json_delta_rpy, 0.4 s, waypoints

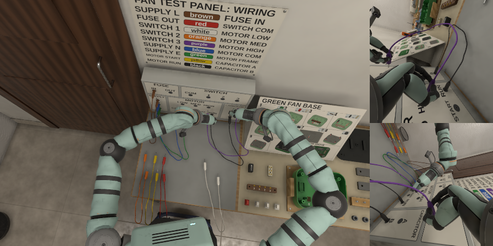R 642 -163 230, 49 15 -86, 0 98 17, 0, tips 15 30 89, 15 48 91, 6 37 52. L 641 -51 131, 48 0 -87, -1 100 0, 0, tips 15 -31 90, 16 -48 92, 5 -38 52. Base. Camera 223 -11 1146, 35 5 -93, 14 -99 0

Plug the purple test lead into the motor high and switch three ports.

{"right": {"position": {"x": 9.6, "y": 3.4, "z": 0.0}, "rotation": {"roll": 0.0, "pitch": -0.4, "yaw": -0.2}, "grip": 0.01, "thumb": {"thumb_x": 0.5, "thumb_y": 13.0, "thumb_z": -7.5}, "index": {"index_x": 2.5, "index_y": -13.0, "index_z": -8.5}, "middle": {"middle_x": 0.0, "middle_y": -0.5, "middle_z": 0.3}}, "left": {"position": {"x": 10.5, "y": -2.6, "z": -2.0}, "rotation": {"roll": 0.0, "pitch": -0.3, "yaw": 0.1}, "thumb": {"thumb_x": 2.5, "thumb_y": -17.8, "thumb_z": -11.4}, "index": {"index_x": 3.4, "index_y": 17.4, "index_z": -12.4}, "middle": {"middle_x": 0.0, "middle_y": 0.8, "middle_z": 1.0}}, "base": {"forward": 0.0, "left": 0.1, "turn_left": 0.0}}
